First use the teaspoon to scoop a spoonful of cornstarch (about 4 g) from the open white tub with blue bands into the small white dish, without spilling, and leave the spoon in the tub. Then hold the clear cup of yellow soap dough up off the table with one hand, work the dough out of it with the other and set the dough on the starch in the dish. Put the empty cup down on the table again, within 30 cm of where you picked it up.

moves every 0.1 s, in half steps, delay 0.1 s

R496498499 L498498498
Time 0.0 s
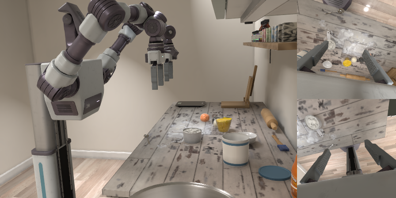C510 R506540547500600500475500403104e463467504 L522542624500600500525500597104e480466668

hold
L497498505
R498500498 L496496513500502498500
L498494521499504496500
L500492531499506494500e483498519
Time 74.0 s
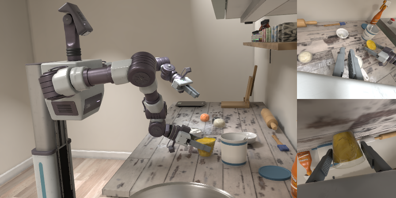C510 R557606545591542499501500600080e490517509 L559565608561553441430500429012e481525703

hold
R498498498
hold
hold
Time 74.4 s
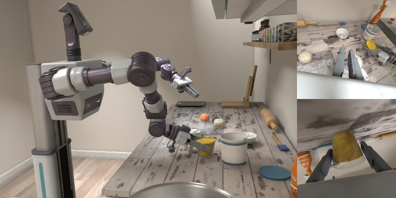C510 R557606545591542499501500600080e490517509 L559565608561553441430500429012e481525703

hold
hold
hold
hold
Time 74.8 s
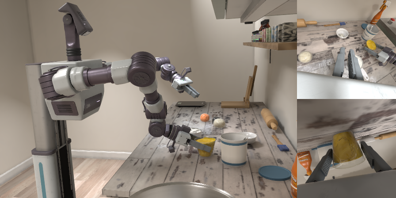C510 R557606545591542499501500600080e490517509 L559565608561553441430500429012e481525703

hold
hold
R498464498e490492469 L503484485489498518500
R498430498e480490437 L509470474480498534500
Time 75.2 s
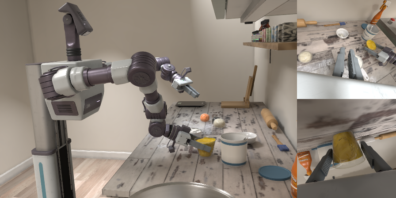C510 R557605545591542499501500600080e489516507 L559565608560553440430499429012e482524703

R499408496e475486429 L512462467475498543500
R501410496 L510466468474500544500
R507410505493500497500 L509468470474498544500
R512414518487496498500 L509468474474498544500
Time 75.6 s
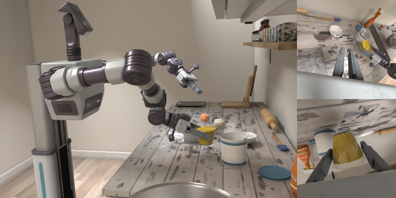C510 R557589545590543500500500600080e485512497 L562558602544557431436466431012e489520697

R519420527475494497500 L511466472474498544500
R526428528462494495500 L514468467473498542500
R534436528454494494500e512456587 L515468461473498542500
R539442537453492497500 L517470460475498541500
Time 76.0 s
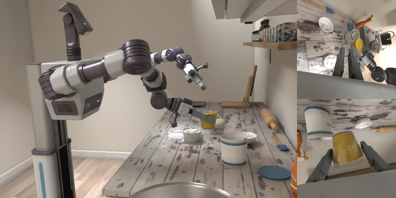C510 R562574550592540495497520598080e486502508 L565552596528554421452436440012e495519690

R540452539453490497500 L516474465475498541500
R538460540452490495500 L512480467474498544500
R533468535454490494500 L509488472474498544500
R533474533454490494500e510516553 L507498474473498542500
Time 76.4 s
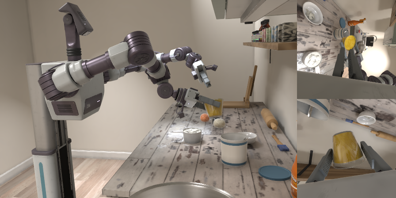C510 R571565558593535489491551585079e487498524 L569547589514545412476415453012e502522683

R533478533454490494500e513532536 L506516479475498539500
R530482531455490496500e514538530 L505532481478498535500
R519480517458494496500e509528525 L504528477486500521500
R506480501462498493500e507526515 L502516475
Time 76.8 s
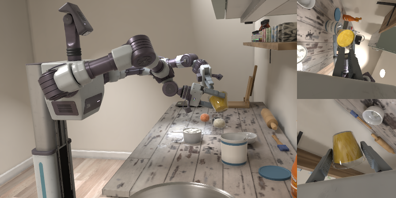C510 R578561565595528485488576564080e489503531 L571552585505532405500405468012e505530679

R496480491464498492500e506520511 L499508474
R494482489466500492500e503516516 L497508474
R496480489466500492500e503514518 L499508474
R497482492466500494500e506520513 L502510475
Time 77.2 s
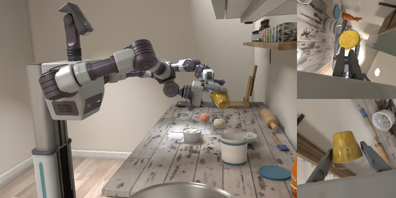C510 R579558564596519480491589545080e490506533 L571554581504531405501405469012e507531676

R497482494464500494500e506522509 L503510475
R497482494464500492500e505524507 L501510473
R497480493466500492500e507524507 L499508474
R495480493466500492500e505520505 L500508476
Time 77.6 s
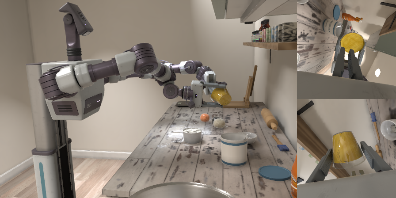C510 R579555563597510477496597522080e491509534 L573556576504531405501405469012e509532673

R495478497466500494500e505516505 L499504484
R494480499466500494500e505516505
R494478501466502492500e501516508 L496496499500498500500
R492480501464500492500e503514506 L496498499
